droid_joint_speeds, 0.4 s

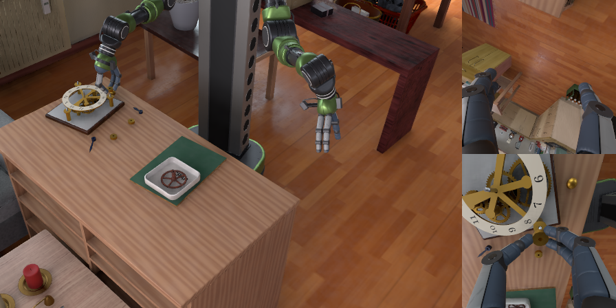R joints -5 -7 107 -9 -61 -165, 485 -200 907, 0 1 -100, -99 14 0, 16, tips 0 -17 145, 12 16 146, -12 17 146. L joints 41 35 73 -29 -110 -44, 531 685 1057, 33 34 -88, -94 6 -33, 126, tips 0 75 145, 12 -74 147, -12 -74 147. Torso joints 746. Base. Camera 1761 930 2073, -67 -32 -67, -46 89 4

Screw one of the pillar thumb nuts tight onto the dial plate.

[0.01, -0.01, -0.01, 0.00, 0.02, 0.00, 0.99, 0.000, 0.000, 0.000, 0.000, 0.000, 0.000, 0.000, 0.000, 0.000, 0.00, 0.00, 0.00, 0.00, 0.00, 0.00, 0.00, 0.000, 0.000, 0.000, 0.000, 0.000, 0.000, 0.000, 0.000, 0.000, 0.000, 0.000, 0.000, 0.000]
